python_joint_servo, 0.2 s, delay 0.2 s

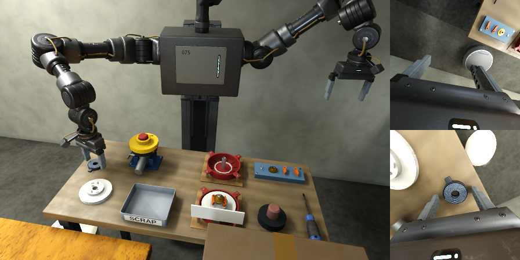R joints 109 53 -127 111 -66 3 -5, 462 -397 882, 0 0 -100, -49 -87 0, 78. L joints -3 131 7 113 -73 39 122, 363 518 1147, 0 0 -100, 0 -100 0, 110. Torso joints 712. Base. Camera 1214 10 1552, -83 -2 -56, -4 100 2
right.servo_j([1.902, 0.931, -2.213, 1.946, -1.153, 0.052, -0.096])
right.gripper.move(0.078)
left.servo_j([-0.055, 2.295, 0.119, 1.968, -1.280, 0.673, 2.136])
left.gripper.move(0.110)
torso.move(0.712)
base.move(0.000, 0.000, 0.000)

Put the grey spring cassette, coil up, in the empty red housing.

right.servo_j([1.889, 0.926, -2.214, 1.936, -1.147, 0.045, -0.097])
right.gripper.move(0.019)
left.servo_j([-0.056, 2.295, 0.120, 1.967, -1.280, 0.673, 2.136])
